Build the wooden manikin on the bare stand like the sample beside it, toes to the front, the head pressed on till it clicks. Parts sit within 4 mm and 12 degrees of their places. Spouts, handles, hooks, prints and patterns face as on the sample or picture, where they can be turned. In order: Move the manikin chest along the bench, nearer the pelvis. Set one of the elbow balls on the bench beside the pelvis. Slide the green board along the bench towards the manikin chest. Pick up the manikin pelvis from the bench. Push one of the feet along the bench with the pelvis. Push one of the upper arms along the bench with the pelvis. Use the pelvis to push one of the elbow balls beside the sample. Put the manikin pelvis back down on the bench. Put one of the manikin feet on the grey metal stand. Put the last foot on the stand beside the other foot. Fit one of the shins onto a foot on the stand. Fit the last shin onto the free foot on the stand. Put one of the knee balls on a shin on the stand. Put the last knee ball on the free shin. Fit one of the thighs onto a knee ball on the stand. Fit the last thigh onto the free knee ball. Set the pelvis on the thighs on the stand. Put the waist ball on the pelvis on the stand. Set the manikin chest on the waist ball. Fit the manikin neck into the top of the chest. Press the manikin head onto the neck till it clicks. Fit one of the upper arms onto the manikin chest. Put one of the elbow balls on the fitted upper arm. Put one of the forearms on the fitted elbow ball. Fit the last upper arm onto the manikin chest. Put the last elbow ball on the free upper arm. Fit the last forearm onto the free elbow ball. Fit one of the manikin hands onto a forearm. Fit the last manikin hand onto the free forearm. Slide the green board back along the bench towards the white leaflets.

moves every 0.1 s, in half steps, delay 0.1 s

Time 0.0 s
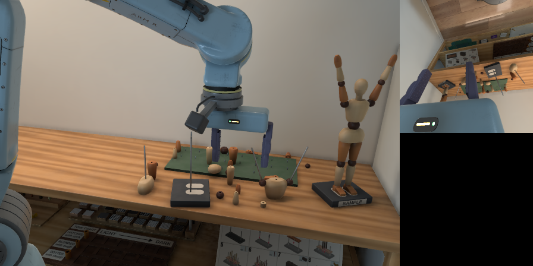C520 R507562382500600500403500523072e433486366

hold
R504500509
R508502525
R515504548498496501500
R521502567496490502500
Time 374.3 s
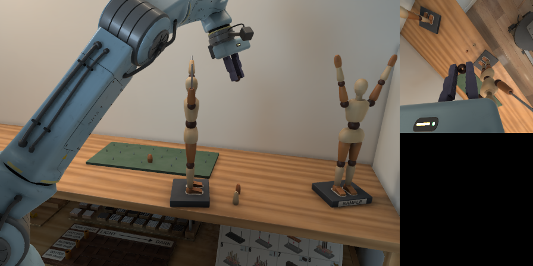C520 R520538460535592484431514429016e470508396

R422420474507530501500
R419428477507524501500
R423448482504518500500
R436474492503510501500
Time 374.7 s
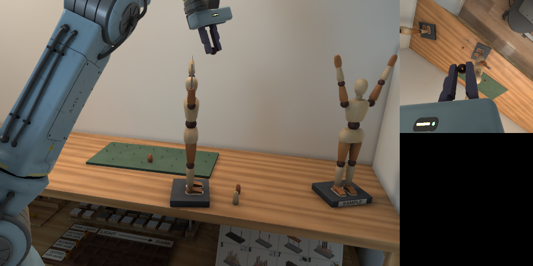C520 R503522455530594483417517447016e458499392

R454508504501506502500e488490487
R472530511
R490536513
R496528510
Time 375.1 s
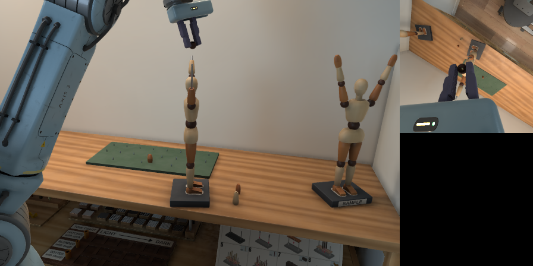C520 R492521454529594482414517452016e454497390

R499518507
R502512506
hold
hold
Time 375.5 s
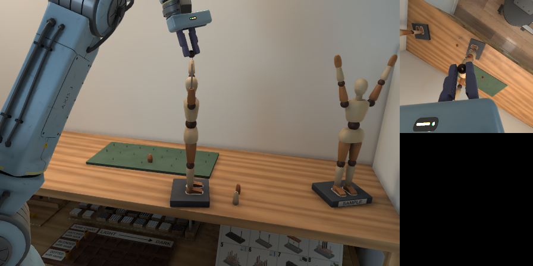C520 R492526456529594482414517452016e455497390

hold
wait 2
R501504487
R501508476
R501508476
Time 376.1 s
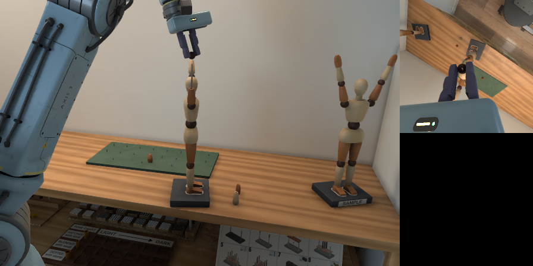C520 R492527454529594482414517452016e455497389

R501510487
R501508493
R501506497
R499508503
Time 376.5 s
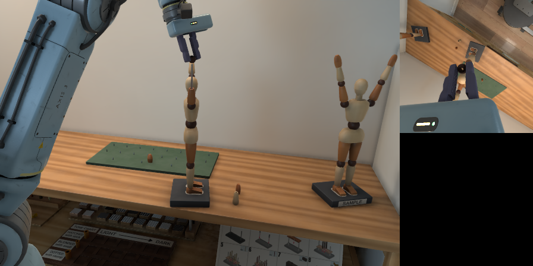C520 R492529452529594482414517452016e454495385

R500510504
R499510503
R500510504
R501506502
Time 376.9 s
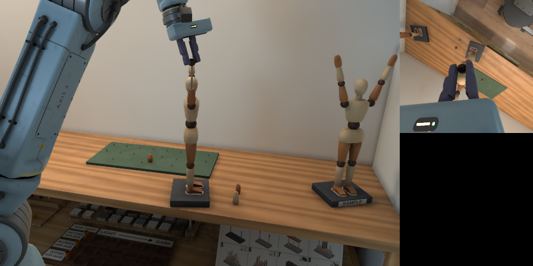C520 R492531452529594482414517452016e455495385

hold
hold
hold
R500510504
R499522507
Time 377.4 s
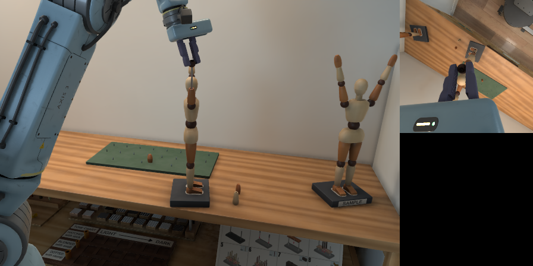C520 R492531453529594482414517452016e455496385

R497538514e519510505
R499548518e525514507
R499548518e521514509
R497540514
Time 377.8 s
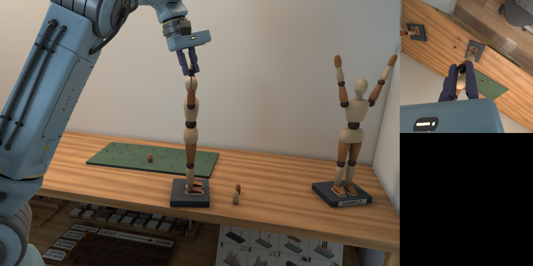C520 R492539455529594482414517452016e458497386

R498528510
R498518505
R500510504
R499506503
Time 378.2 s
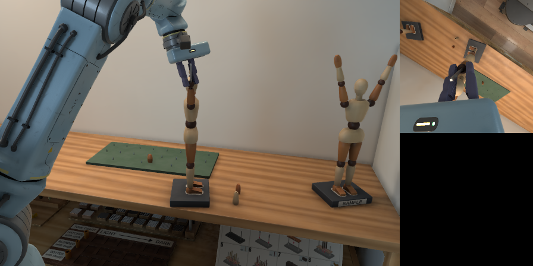C520 R491545457529594482414517452016e461499387

R501504502
hold
R500500500
hold
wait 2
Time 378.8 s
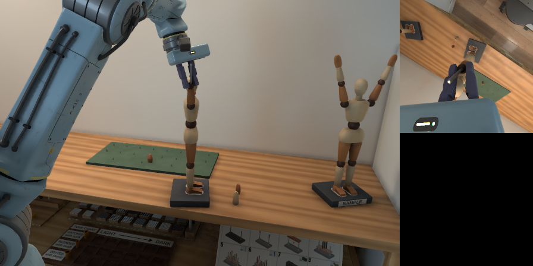C520 R491546458529594482414517452016e461499388

R500500500499500498514
hold
hold
hold
R497500499
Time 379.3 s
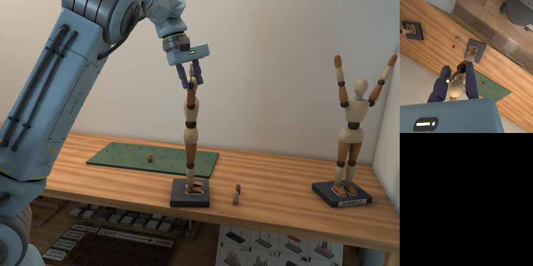C520 R491546458530594481414518452030e461499388

R496498500
R494492500
R493482503
R493468499
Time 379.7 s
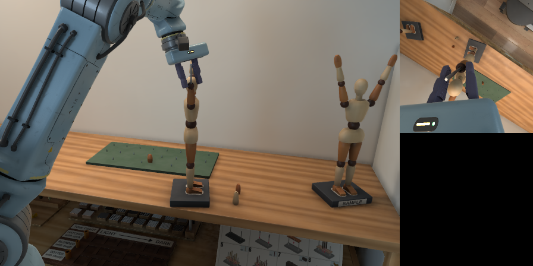C520 R490545458530594481414518452030e460499388

R495456493
R508456473
R527470450
R549488430e498486447
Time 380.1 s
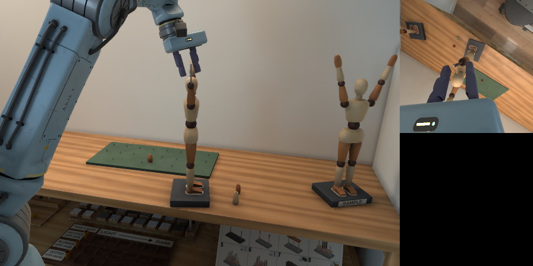C520 R490537456530594482414518452030e456497387

R564506424e507490443
R574524428
R577542440
R576560460
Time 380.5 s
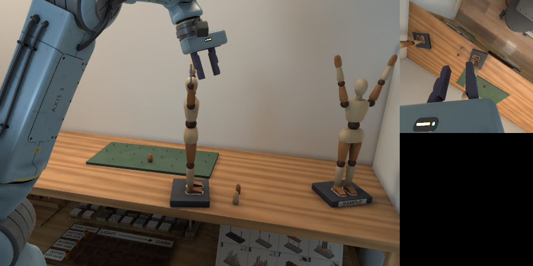C520 R503538441530594481414518452030e457494375

R573572483500502500500
R561580507498510501500e568540517
R550588527496522502500e575552540
R538590540493534503500e569560562
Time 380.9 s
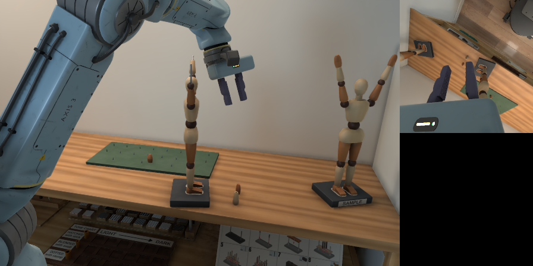C520 R518553436529594480413517454030e468500374

R527590549492544506500e562570583
R519590557492548506500e554576590
R514590559492550506500e547584593
R508588562492550508500e540588592
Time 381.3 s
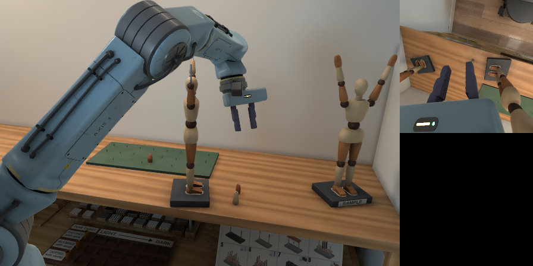C520 R525572446517593468402512482030e481515390

R504588561493550509500e532594588
R500592558493550509500e526600584
R497594555495550509500e522602575
R496594549497546508500
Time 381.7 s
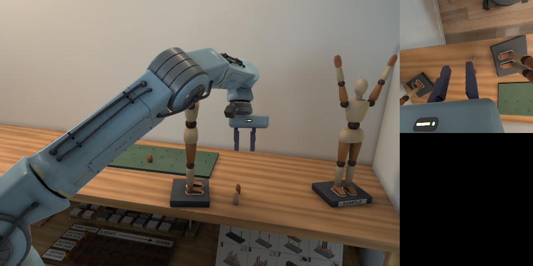C520 R526591459497592460402505519030e489535409

R497594540499536507500
R496584528500524504500
R498568516500514504500
R500546506
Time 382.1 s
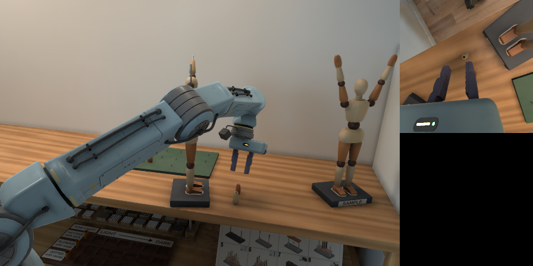C520 R526611468480590462411500546030e492554420

R502532504500502500500
R501522502
R500512500
R499506498
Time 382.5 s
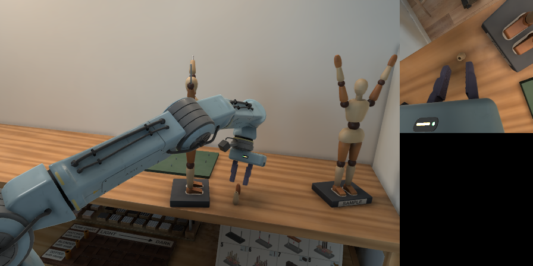C520 R526619469478590462413499549030e493560422

hold
hold
hold
R498510496
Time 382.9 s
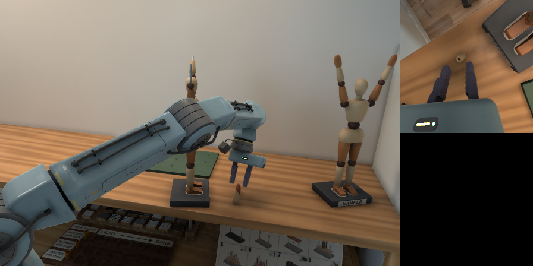C520 R526620469478590462413499549030e493560422

R497520493
R495534489e516508481
R495542487e519514479
R499542487
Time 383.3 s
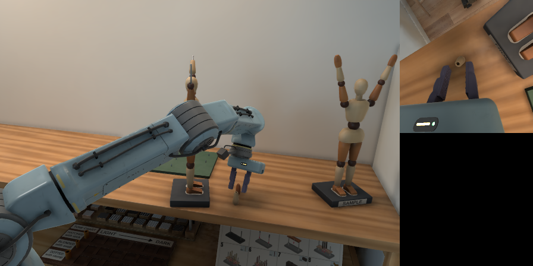C520 R525625467479590462412500548030e495561420

R499536492
R500528496
R503518497
R504510498
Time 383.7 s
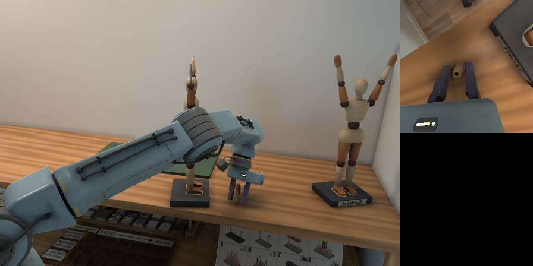C520 R525632466478590462413499548030e497564417

R504506498
hold
hold
hold
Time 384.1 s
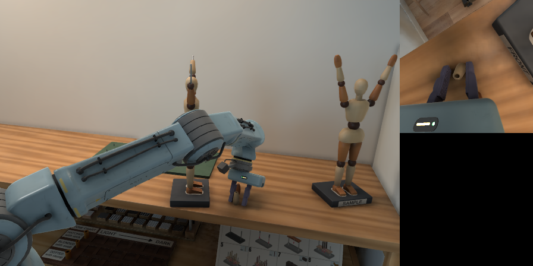C520 R526633466479590462413500548030e498565417

hold
R500500500500498500483
hold
hold
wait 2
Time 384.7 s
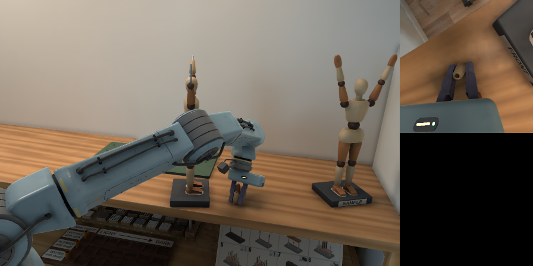C520 R526633466479590462412500548018e498565418

hold
R500496500500500500493
R500484500500500500504
R499466498
R497440497502502499500
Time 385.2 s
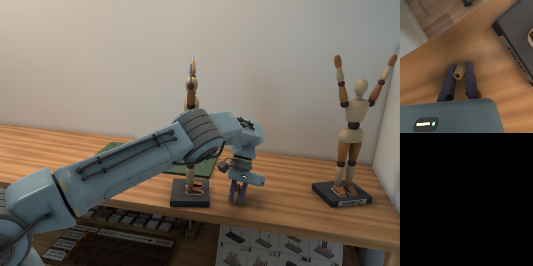C520 R526632465479590462412500548018e497564417

R492418497
R486398493505504502500e494434474
R481392491506506504500e490430465
R479388487508508503500e487426462
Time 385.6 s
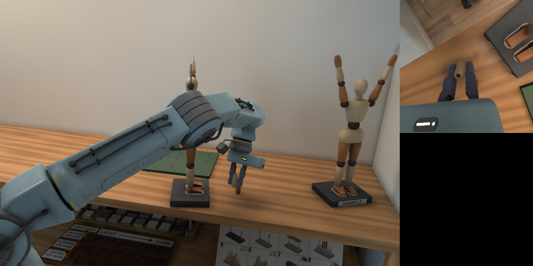C520 R523615465478591464413499549017e496553414

R474390489510508502500e483426459
R475392487512510504500e482428457
R472390485512510504500e480432456
R471390486512510502500e477436460
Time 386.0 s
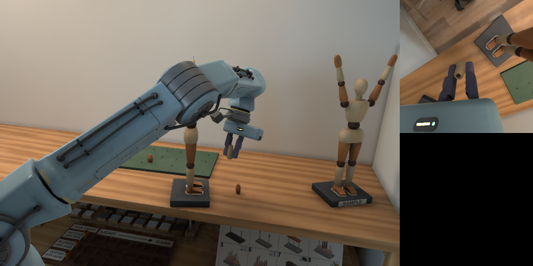C520 R518591462475593473416493554017e492536405

R471392486512510502500
R470390484512508504500
R468390485512508504500
R466392486512510502500
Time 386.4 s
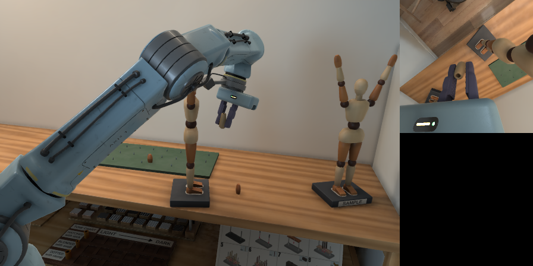C520 R512567458472594483420487559017e486522397

R466392486512510502500e467456473
R466392486512510502500e469462476
R466392486512510502500
R464394487509508501500
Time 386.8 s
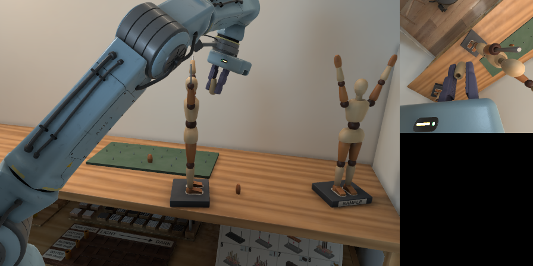C520 R504544455470595494425481563017e479512391

R463402489507506501500
R464422496
R468446500504502500500
R478486509
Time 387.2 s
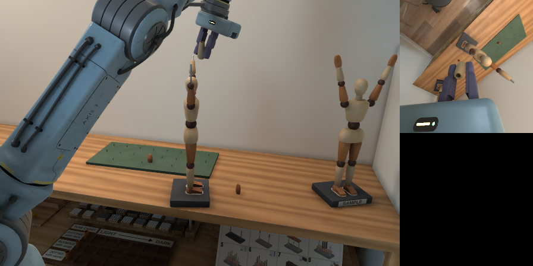C520 R496523453469595500428476566017e470506391

R488516513
R495528515
R498526512e510504494
R499518507e510504494
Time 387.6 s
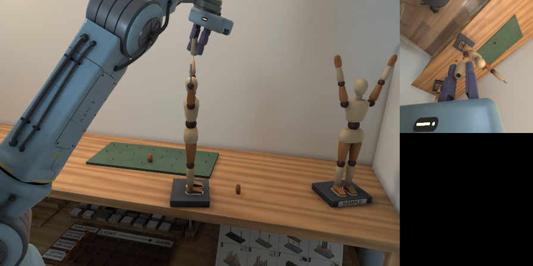C520 R493524455469595502429476566017e469505390

R502512504
hold
hold
hold
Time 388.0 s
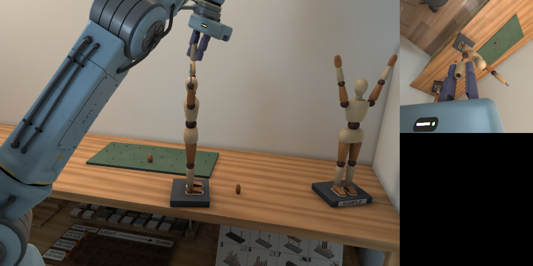C520 R493526456469595502429476566017e470505389

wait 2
R496502495503500497500
R492504492507502495500
R491502493507502495500
R495502498
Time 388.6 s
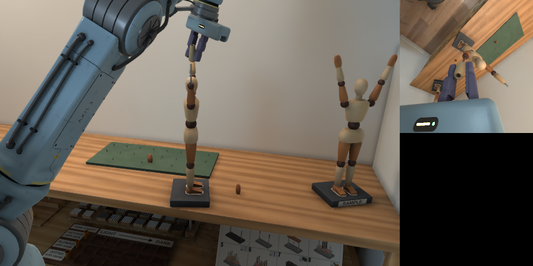C520 R491527455472596505428476565017e469504386

R496504500502500499500
R500506500
R500508500
R501510502
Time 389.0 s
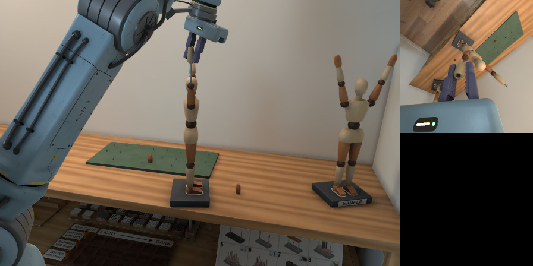C520 R491528455472596506428475565017e468502384

R502510504
R500510504
hold
hold
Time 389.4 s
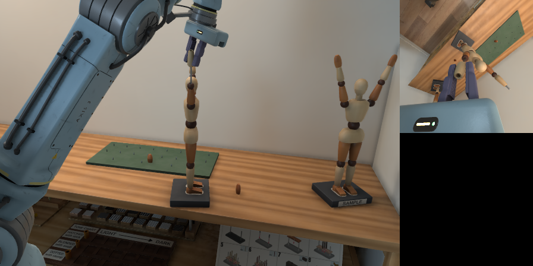C520 R491530456472596506428475565017e469503384

R500500500
hold
R501502502
R500512504
R501524508
R503538514
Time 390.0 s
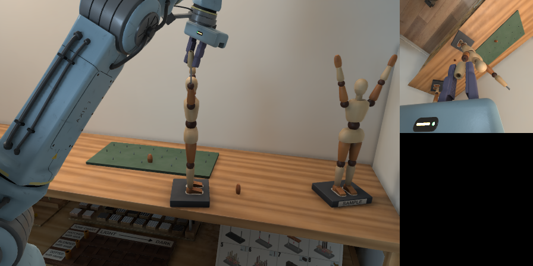C520 R491531456472596506428475565017e469503384

R502544516
R502538514
R501524508
R502514504
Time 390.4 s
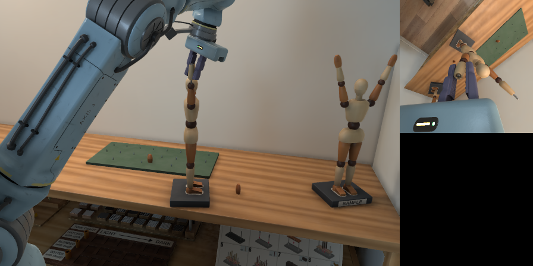C520 R491539459472596506428475565017e471504384

R501508502
R501504502
hold
hold
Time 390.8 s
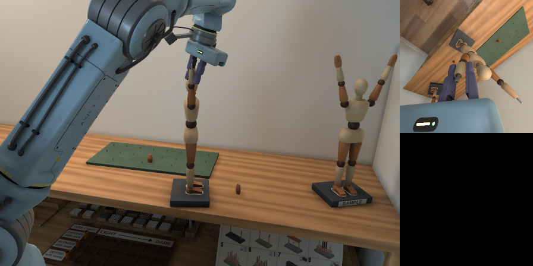C520 R492542460472596506428475565017e471505384

hold
hold
R500500500500500500511
hold
hold
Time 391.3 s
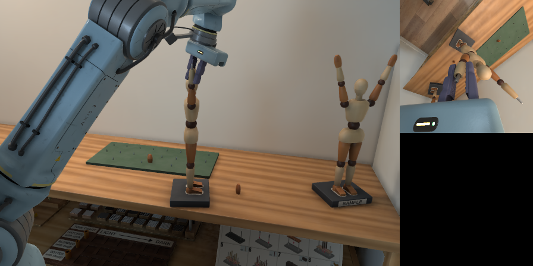C520 R492542460472596506428475565019e472505385

hold
hold
R499498503
R504494509
R512490514
